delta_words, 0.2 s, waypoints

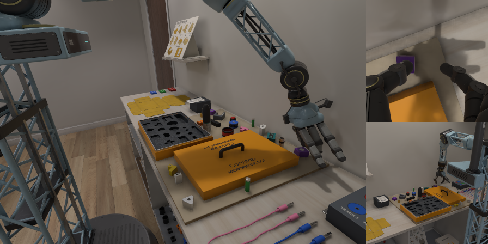R 434 415 662, 29 95 -6, -1 -6 -100, 48, tips 0 -37 176, 30 124 158, 0 34 178, -30 124 158. Base. Camera 1242, -3 39 92, 100 9 0

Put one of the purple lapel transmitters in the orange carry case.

R left 1 up 1 away 14 ccw 1 tipright 2 close 1t500500501i500502499m500500500r500502499 B500500500
